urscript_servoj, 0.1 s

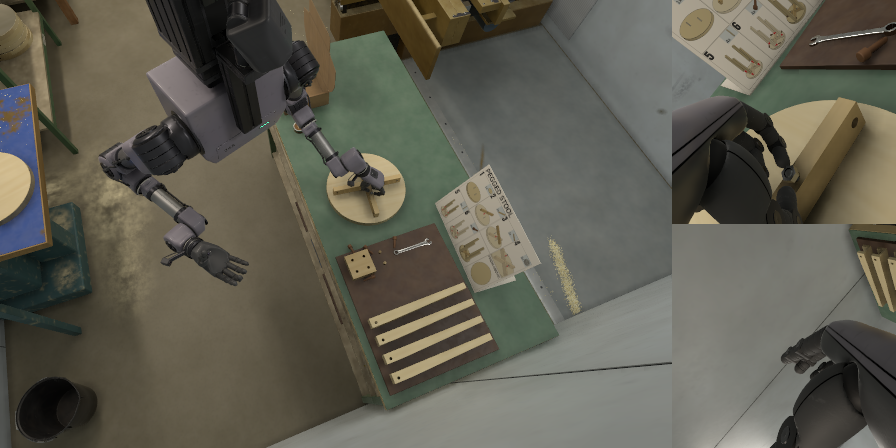R joints -50 15 135 0 25 -172, 310 -284 1374, 54 17 83, 81 18 -56, 96, tips 15 -12 123, 26 105 124, 5 106 125, -16 106 122, -40 102 103. L joints -28 12 93 -22 -40 58, 287 397 930, -1 -1 -100, -81 -59 1, 8, tips 16 -30 109, 22 -62 110, 5 -43 74, -11 -40 66, -27 -38 60. Torso joints 738. Base. Camera 717 -311 2409, -26 31 -92, 67 74 5
servoj([-0.8706, 0.2641, 2.3504, 0.0001, 0.4431, -3.0063]) # right
rq_move(0) # right
set_thumb([0.015, -0.012, 0.123]) # right
set_index([0.026, 0.105, 0.124]) # right
set_middle([0.005, 0.106, 0.125]) # right
set_ring([-0.016, 0.106, 0.122]) # right
set_little([-0.040, 0.102, 0.103]) # right
servoj([-0.4816, 0.2099, 1.6308, -0.3759, -0.6982, 1.0101]) # left
rq_move(234) # left
set_thumb([0.016, -0.030, 0.109]) # left
set_index([0.022, -0.062, 0.110]) # left
set_middle([0.005, -0.043, 0.074]) # left
set_ring([-0.011, -0.040, 0.066]) # left
set_little([-0.027, -0.038, 0.060]) # left
set_torso([0.738])
set_base([0.000, 0.000, 0.0000])

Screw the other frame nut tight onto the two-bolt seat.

servoj([-0.8700, 0.2635, 2.3497, -0.0033, 0.4433, -3.0035]) # right
servoj([-0.3830, 0.0951, 1.5705, -0.6023, -1.0079, 1.4648]) # left
rq_move(235) # left
set_thumb([0.016, -0.030, 0.108]) # left
set_index([0.022, -0.062, 0.109]) # left
